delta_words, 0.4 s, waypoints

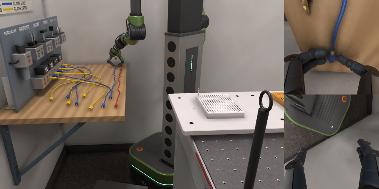R 325 723 1723, -37 92 15, -89 -40 22, 126, tips 0 -75 146, 12 74 147, -12 74 147. L -206 490 1829, -2 97 26, -100 -1 -4, 23, tips 0 21 130, 12 -19 131, -12 -19 131. Base. Camera 1346, 0 37 93, 100 1 0

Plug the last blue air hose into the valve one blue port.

R right 0t500500500i500500500m500500500 L right 1 down 4 near 1 tipaway 0 close 8t500495500i500505499m500504500 B500500500
